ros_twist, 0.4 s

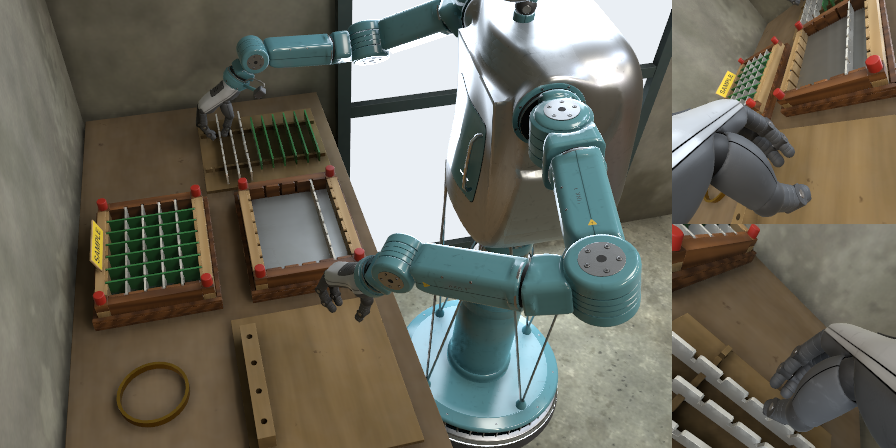R 663 -310 71, 0 0 -100, 99 13 0, 12, tips 15 33 124, 21 60 125, 4 60 125. L 413 333 138, 0 0 -100, -74 68 0, 33, tips 15 -23 124, 21 -71 125, 4 -71 126. Base. Camera 507 1091 1065, -7 -72 -69, -100 10 0

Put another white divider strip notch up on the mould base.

right_twist: {linear: {x: -0.003, y: 0.000, z: -0.080}, angular: {x: 0.00, y: 0.00, z: 0.00}}
right_gripper: {position: 0.012}
right_thumb: {thumb_x: 0.000, thumb_y: 0.000, thumb_z: 0.000}
right_index: {index_x: 0.000, index_y: 0.000, index_z: 0.000}
right_middle: {middle_x: 0.000, middle_y: 0.000, middle_z: 0.000}
left_twist: {linear: {x: 0.000, y: 0.000, z: 0.000}, angular: {x: 0.00, y: 0.00, z: 0.00}}
left_gripper: {position: 0.034}
left_thumb: {thumb_x: 0.000, thumb_y: 0.000, thumb_z: 0.000}
left_index: {index_x: 0.000, index_y: 0.000, index_z: 0.000}
left_middle: {middle_x: 0.000, middle_y: 0.000, middle_z: 0.000}
cmd_vel: {linear: {x: 0.000, y: 0.000}, angular: {z: 0.000}}
